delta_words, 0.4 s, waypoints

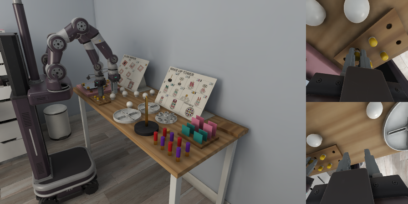R -269 472 1295, -1 100 0, 50 0 -86, 36. L -406 557 1440, 0 100 0, -21 0 -98, 14. Base. Camera 600, 0 40 92, 100 -1 0

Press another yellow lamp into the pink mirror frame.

R right 0 L right 2 up 79 away 30 ccw 5 close 14 B500500500
